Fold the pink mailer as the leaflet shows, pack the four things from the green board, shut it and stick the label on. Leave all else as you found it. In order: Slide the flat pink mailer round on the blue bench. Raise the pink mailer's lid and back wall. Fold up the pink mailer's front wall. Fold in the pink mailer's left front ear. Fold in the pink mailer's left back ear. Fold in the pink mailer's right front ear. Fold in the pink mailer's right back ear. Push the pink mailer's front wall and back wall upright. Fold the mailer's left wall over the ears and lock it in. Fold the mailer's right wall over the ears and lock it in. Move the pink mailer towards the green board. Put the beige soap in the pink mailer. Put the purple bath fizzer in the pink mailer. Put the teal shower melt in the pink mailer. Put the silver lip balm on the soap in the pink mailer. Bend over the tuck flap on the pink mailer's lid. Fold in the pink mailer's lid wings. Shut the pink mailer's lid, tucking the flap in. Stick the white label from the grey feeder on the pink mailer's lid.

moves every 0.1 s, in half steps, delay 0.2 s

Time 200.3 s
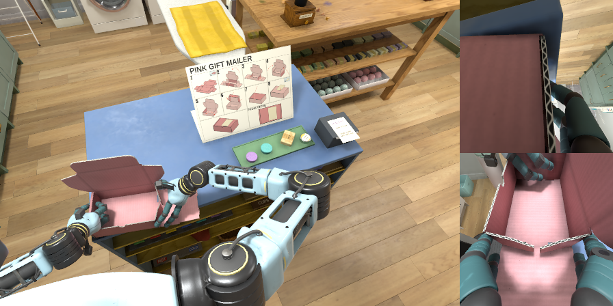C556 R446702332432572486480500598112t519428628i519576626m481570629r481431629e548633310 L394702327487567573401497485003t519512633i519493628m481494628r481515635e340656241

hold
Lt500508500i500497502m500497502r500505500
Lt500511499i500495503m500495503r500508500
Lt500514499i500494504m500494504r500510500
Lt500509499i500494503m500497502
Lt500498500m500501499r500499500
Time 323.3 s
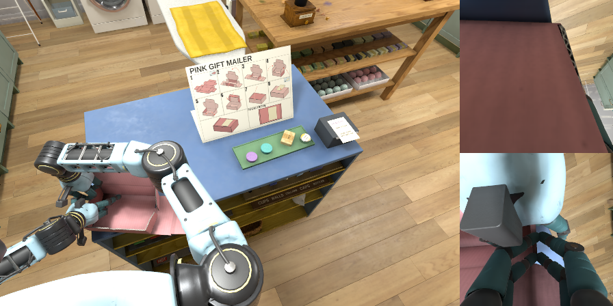C556 R390690337493600504401493508000t519499630i519509632m481506630r481494629e469622321 L393702333497570571400495500006t519520632i519498626m481434631r481565631e339654244

R508516498496488499500
R508516498496488499500m500493497
Ri500487495
R506516498
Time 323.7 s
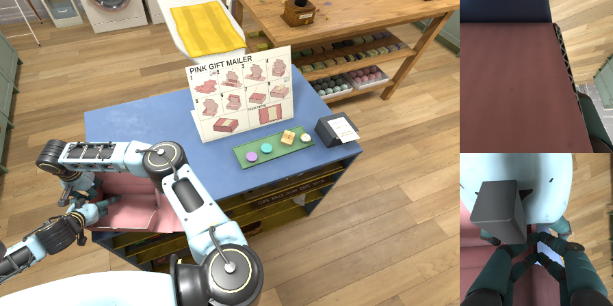C556 R391690337493600502400493503000t519500629i519510632m481507630r481495629e469623321 L393702333497570571400495500006t520520632i519498626m481434631r481565631e339654244

hold
Lt500499500
hold
hold
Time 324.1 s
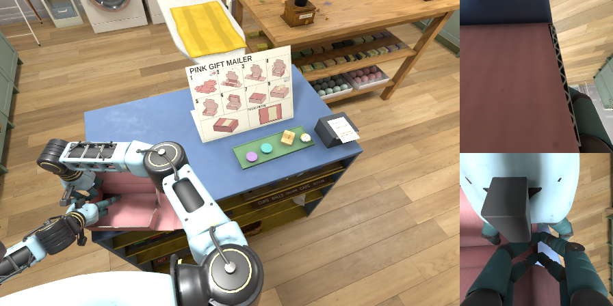C556 R391690336493600501400493500000t519500629i519511632m481507631r481496628e469623321 L393701333497570571400495500006t520520632i519497626m481434631r481565631e339654244

hold
R506518498496498499500
R506520498
R506522500494500500500
R506524498494500500500
R506524498494500500500
R506524498494498500500
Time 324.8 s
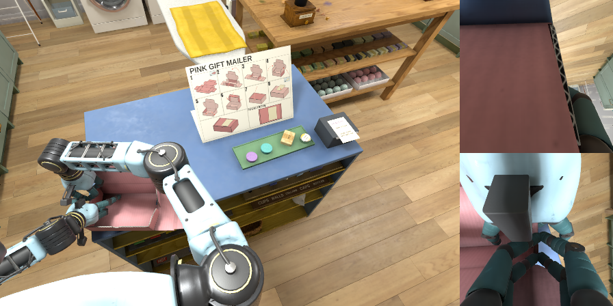C556 R391690337492600499400492501000t519501629i519511632m481508631r481496628e469623321 L393701333497570571400495500007t520520632i519497626m481434631r481565631e339654244

R504524499
hold
hold
hold
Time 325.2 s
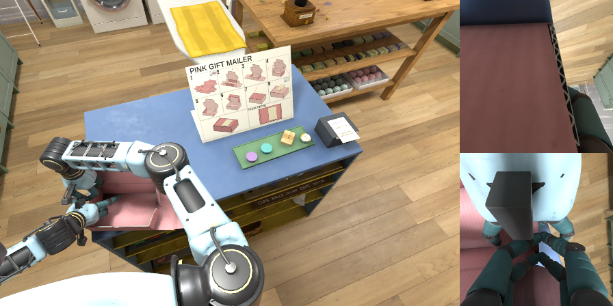C556 R391690337492600498400492501000t519502628i519512632m481508631r481497627e469624321 L394701333497570571400495500007t520520632i519497626m481434631r481565631e339654244

R504526499
hold
R506528498
R506530498
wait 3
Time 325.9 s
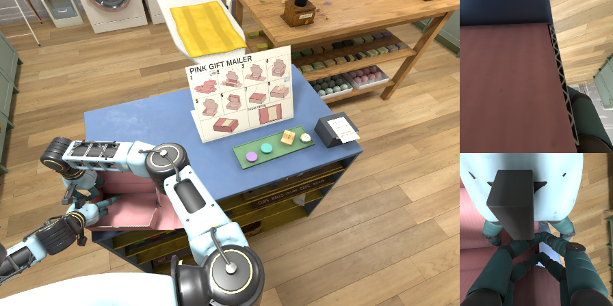C556 R392691337492600498400492501000t519503628i519512633m481508631r481498626e470624321 L394701333497570571400495500007t520520632i519497626m481434631r481565631e339654244

R502524499
R501520497
R499514498
R499510498
R499504498
R499500498
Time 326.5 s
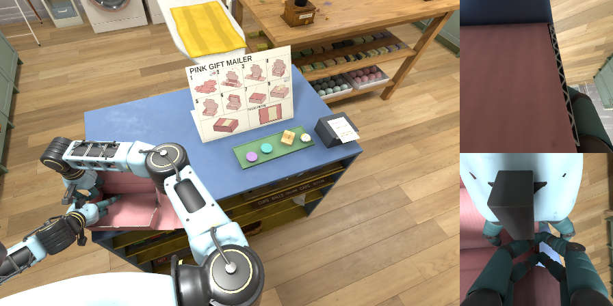C556 R392690337492600498400492501000t519502628i519512633m481509631r481497627e470624321 L394701333497570571400495500007t520520632i519497626m481434631r481565631e339654244

R499496498
R499492498
R501488497
R503484497i500486494m500490496r500505499e499486503
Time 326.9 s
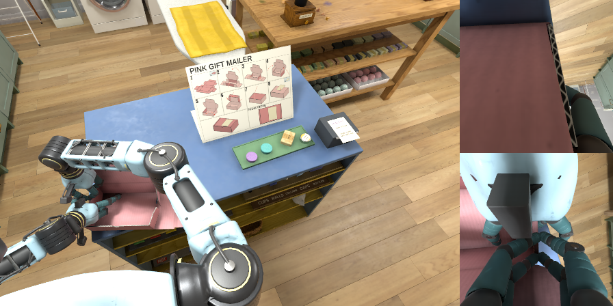C556 R391690337492600497400492500000t519500629i519511632m481508631r481497628e469624321 L393701333497571571400495500006t520520632i519497626m481434631r481565631e339654244

R503482497t500504498i500485493m500489495r500506497
R504482499t500506497i500484493m500488494r500508496
Ri500483492m500487494r500509496
Rt500507496i500482491m500486493r500510495
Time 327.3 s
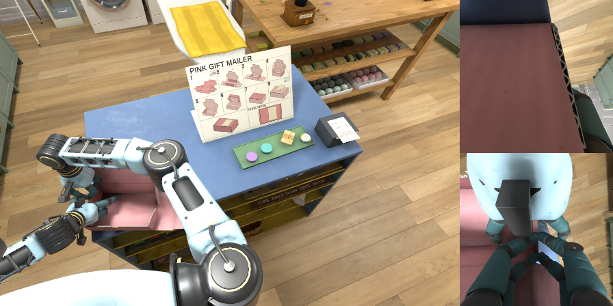C556 R391688337492600497400492500000t519498630i519509632m481507631r481496629e469622321 L393701333497571571400495500006t520520632i519498626m481434631r481565631e339654244

Rt500508496i500481491m500485493r500512495
Rt500509496i500480490m500484492r500513494
Rt500507497i500483492m500487494r500510496
Rt500500499i500493497m500497498r500500499
R503496497t500500499i500494497
R508480498t500493501i500501499m500504500r500493501
R516464497t500481502i500514500m500515501r500482502
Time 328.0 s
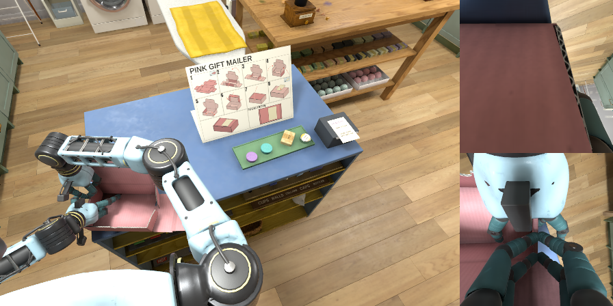C556 R391687337492600497400492500000t519497630i519509632m481508631r481495630e469621322 L393701333497571571400495500006t520520632i519498626m481434631r481565631e339654244

R534458495501500497500t500478501i500523500m500523501r500475502
R554462491503500495500t500478500m500521500r500479501
R578472487504502492500m500513499
R597482481503502491500i500506499
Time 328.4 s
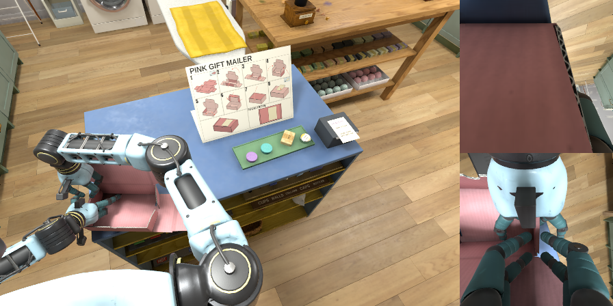C556 R393682336493600497400493500028t519478632i519522632m481522632r481477632e474619324 L393701333497571571400495500006t520520632i519498626m481434631r481565631e339654244

R608494475503502491500t500498500m500502500e590486531
R610506470503502491500
R606524463t500501500i500499500m500499500r500501500
R598540457i500499500m500499500
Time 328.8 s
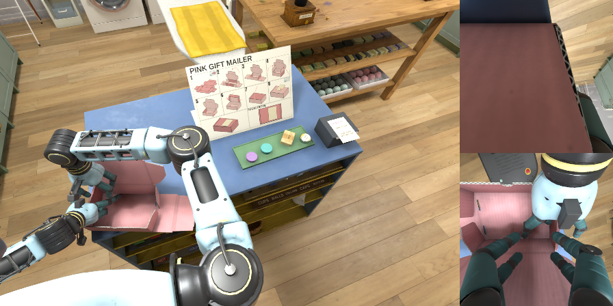C556 R405679334496600499400496501047t519468631i519531631m481531631r481469632e483617328 L393701333497571571400495500006t520520632i519498626m481434631r481565631e339654244

R585552457
R570560462
R548566474499500498500
R530574484
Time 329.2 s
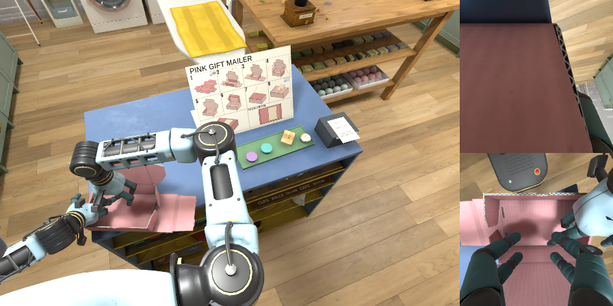C556 R420684329499600501400499501046t519469631i519531631m481531631r481469632e497618331 L393701333497571571400495500006t520520632i519498626m481434631r481565631e339654244

R514574491
R507574496
R503564497
R501556497e490520495
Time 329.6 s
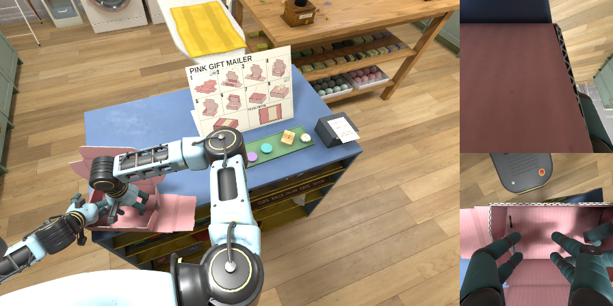C556 R426696326500600500400500501045t519469631i519531631m481531631r481470632e501624330 L393701333497571571400495500006t520520632i519498626m481434631r481565631e339654244

R503546497
R502538499
hold
R502516499
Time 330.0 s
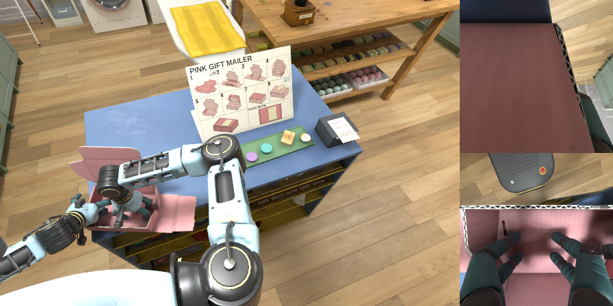C556 R427704325500600500400500501045t519469631i519531631m481531631r481470632e500627330 L393701333497571571400495500006t520520632i519498626m481434631r481565631e339654244

hold
R502516499
Rt500501500
hold
Lt500502500i500490504
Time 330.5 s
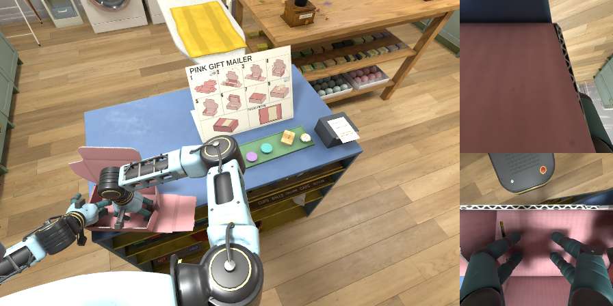C556 R427705325500600500400500501045t519469631i519530631m481530631r481469631e499627329 L393701333497570571400495500006t520520632i519498626m481434631r481565631e339654244

Lt500503500i500485505
Lt500504500i500484506
Li500484505
Lt500499500i500484503
Rt500502500 Li500487501
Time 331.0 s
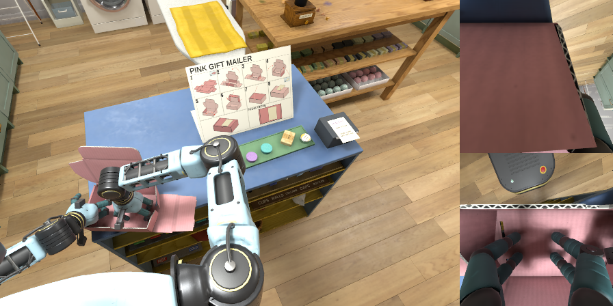C556 R427705325500600500400500501045t519469631i519530631m481530631r481469631e499627329 L394701333497570571400495500023t520524632i519485631m481434631r481565631e339654244

Rt500502501i500501501 Li500495499
Rm500501501 Lt500499500i500505497
Li500513497
Li500516496
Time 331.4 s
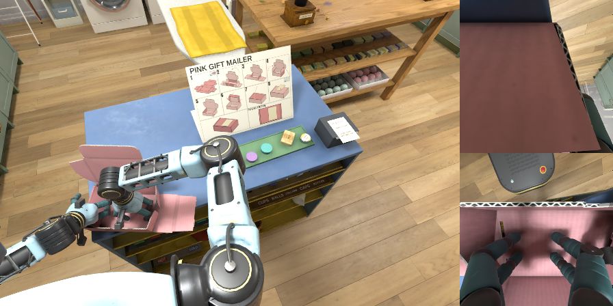C556 R427705325500600500400500501045t519469631i519530631m481530631r481469631e499627329 L393701333497571571400495500034t520523632i519472632m481434631r481565631e339654244

Li500516495
Lt500499500i500516495
Lt500498500i500516495
Li500515495
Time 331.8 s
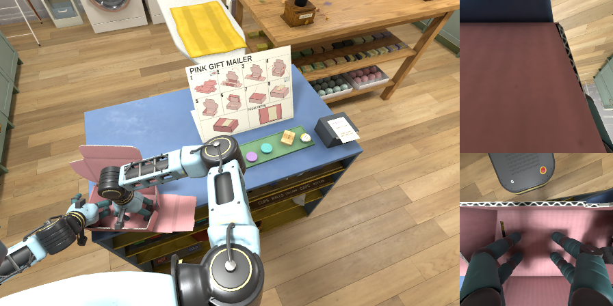C556 R427705325500600500400500501045t519469631i519531631m481531631r481470631e499627329 L394701333497571571400495500027t520523632i519480631m481434631r481565631e339654244

Lt500497499i500515495
Lt500496499i500515494
L500498500t500495498i500515494
R506516500500498500500m500499500 L501496502501498502500
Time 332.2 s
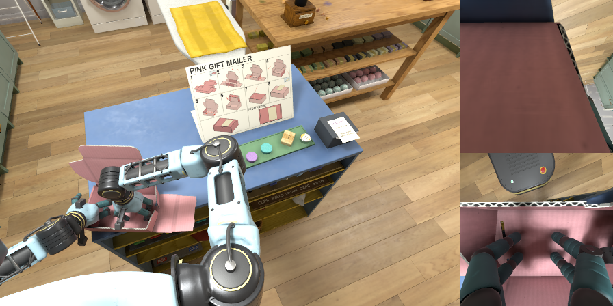C556 R427705325500600500400500501045t519470631i519531631m481531631r481470631e499627329 L394702333497571571400495500024t520523632i519483630m481434631r481565631e339654244

R509516503 L503496501503496503500
R512516504500496500500t500501500 L505494503504494505500
R515516506i500499500r500499500 L505494503504494505500
R516516505502494499500 L506494504504494505500
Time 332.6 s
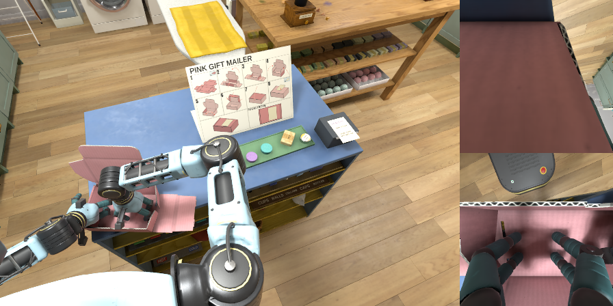C556 R427705326500600500400500500045t519470631i519532631m481532631r481470631e500627330 L394701333495570571400494499023t520522632i519483630m481434631r481565631e340655244

R517516507502494499500i500497500r500498500 L508492504504494505500
R519516506502494499500t500498500m500497500 L508492504506494504500
R518516505500494500500i500496500m500496500r500497501 L507492502506494504500
R518516505499494498500i500495500 L507492502506494504500
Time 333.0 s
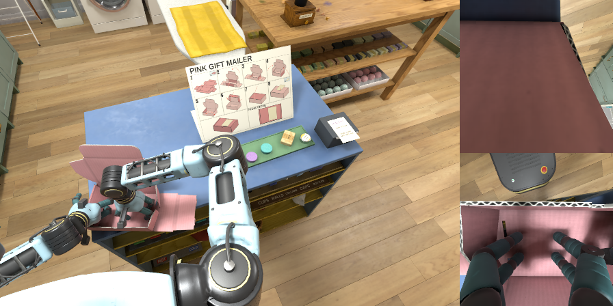C556 R428705326499600500400499498045t519472631i519533631m481533631r481471631e501627330 L394701334492569572400492496023t520522632i519483630m481434631r481565631e341656245

R520516504499494498500t499496501r500496501 L505492503504494505500
R520516504499494496500i500494500m500495500 L505492503504494505500
R520516504501494496500i500493500 L505492503504494507500
R520518502501494496500t500496501m500495500r500495501 L505492503504494507500
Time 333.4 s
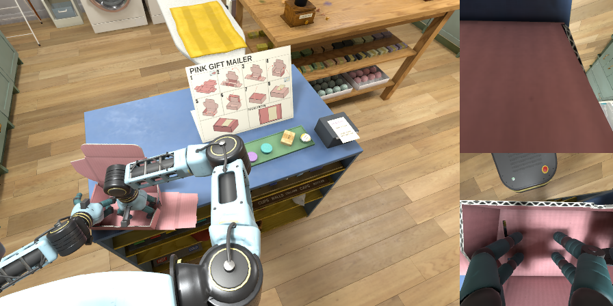C556 R429705327498600500400498496046t519472631i519534631m481533631r481471631e503627330 L395701334488567574401490493022t520522631i519483630m481434631r481565631e343658246

R517518501501494496500t500496501i500492500m500494500 L503492503506494504500
R516518499
R515518499499496496500t500496501 L501494502503498503500
Rt500496501i500492500
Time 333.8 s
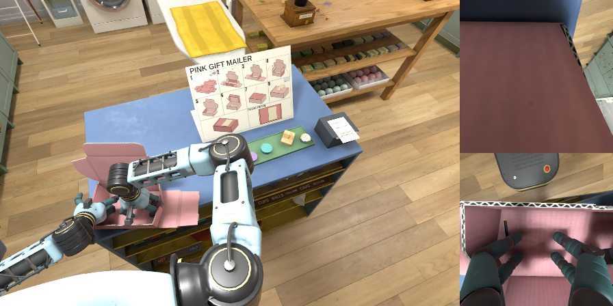C556 R431705328498600500400498493046t518471631i519533631m481532631r481470631e505626330 L396700335484565574401488490022t520521631i519483630m481434631r481565631e345659247

Ri500492499m500494499
Rt500496500i500492499
hold
Rt500496501 L496494501
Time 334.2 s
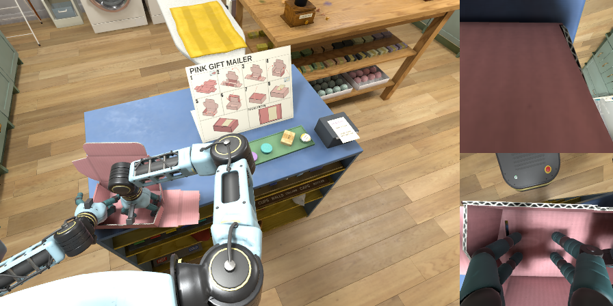C556 R431705329498600500400498492045t518470631i519531631m481530631r481469631e505626330 L396700335484564575401487489022t520520631i519482630m481434631r481565631e345660247

R508518498m500497500 L494494502
R506518498i500493500m500499500 L490494503
R503518497 L487496504t500503501i500503499
R503518497501500497500t501498500 L485496505501502502500t499505502i500505499
